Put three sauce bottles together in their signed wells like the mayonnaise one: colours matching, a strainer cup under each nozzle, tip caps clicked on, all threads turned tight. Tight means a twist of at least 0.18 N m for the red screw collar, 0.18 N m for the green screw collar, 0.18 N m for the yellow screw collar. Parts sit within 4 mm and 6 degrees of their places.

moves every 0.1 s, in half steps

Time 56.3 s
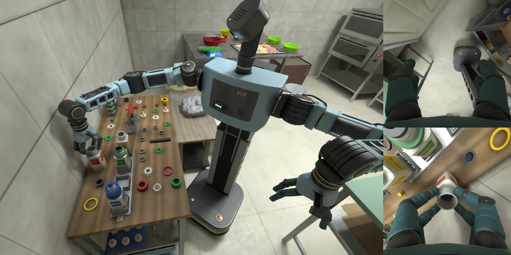C542 R391659383500600500452500412027t518477630i519521631m481521630r481479630e435606446 L582624306500600500417500556112t519566631i519434631m481434631r481566631e650589334

R502504502i500504501
hold
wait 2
Rt500505500i500495500m500495500r500505500
R502498502500502500500
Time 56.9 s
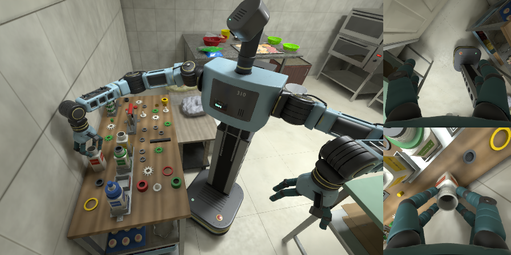C542 R391660383500600500452500412030t518477631i519523631m481523631r481477631e435606447 L582624306500600500417500556112t519566631i519434631m481434631r481566631e650589334

Rt500505500i500495500r500505500
Rt500505500i500495500m500495500r500505500
Rt500505500i500495500m500495500r500505500
R502496502t500502499i500496499m500496499r500504499
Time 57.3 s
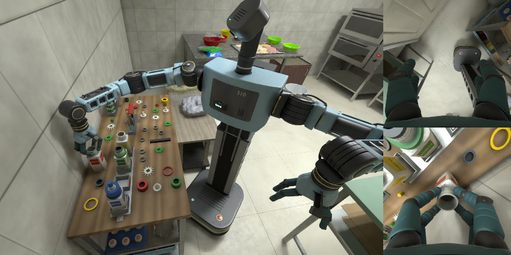C542 R392660383500600500452500412021t518482631i519519631m481519631r481482632e435606446 L582624306500600500417500556112t519566631i519434631m481434631r481566631e650589334

R502486500t500508497i500487495m500487495r500513495
R502470500500498500500t500513494i500478490m500479490r500522490
R505442493t500515494i500476489m500476489r500524489
R511420482t500514494m500478490
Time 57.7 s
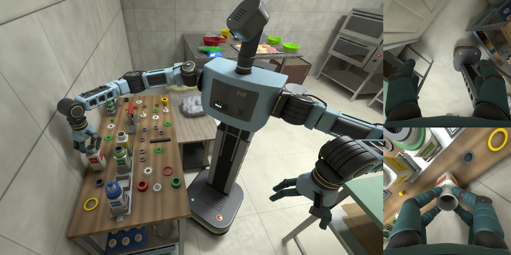C542 R392656383500600500452500412015t519484630i519516630m481516630r481484631e435605446 L581624306500600500417500556112t519566631i519434631m481434631r481566631e650589334

R521408462500500500500i500478490
R532412441500502500500
R545428423
R557446412
